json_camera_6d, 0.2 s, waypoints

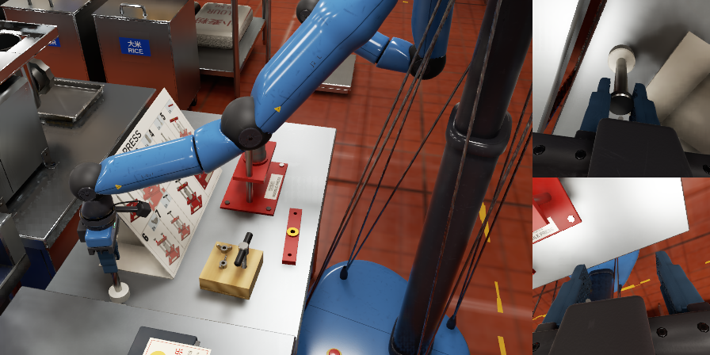R 114 -259 1508, 0 77 63, 40 -58 71, 74. L -334 181 1133, -1 77 63, -10 -63 77, 25. Base. Camera 1698, 1 -77 -63
{"right": {"position": [0.114, -0.259, 1.508], "rotation": [-0.915, -0.258, 0.311, 0.404, -0.578, 0.709], "gripper": 0.074}, "left": {"position": [-0.334, 0.181, 1.133], "rotation": [-0.995, 0.059, -0.081, -0.100, -0.632, 0.768], "gripper": 0.025}, "base": [0.000, 0.000, 0.000]}

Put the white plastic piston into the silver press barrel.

{"right": {"position": [0.114, -0.259, 1.509], "rotation": [-0.915, -0.258, 0.311, 0.404, -0.578, 0.709], "gripper": 0.074}, "left": {"position": [-0.334, 0.181, 1.133], "rotation": [-0.995, 0.058, -0.081, -0.099, -0.632, 0.769], "gripper": 0.000}, "base": [0.000, 0.000, 0.000]}
